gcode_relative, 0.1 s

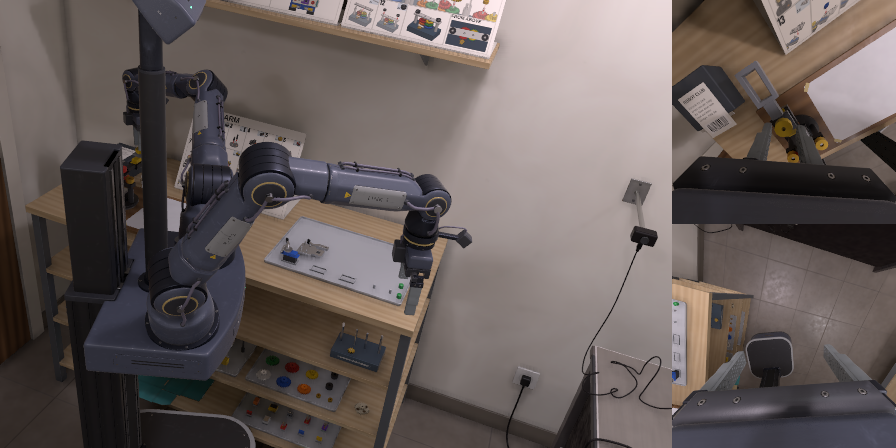R 527 -188 360, 0 0 -100, 0 -100 0, 110. L -245 688 191, 0 0 -100, 53 -85 0, 33. Base. Camera 272 -1218 1136, 7 85 -52, 99 -1 13

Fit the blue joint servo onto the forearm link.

T2 G91 G1 X11.4 Y0.3 Z5.8 A0.1 B0.1 C2.0 S20.4
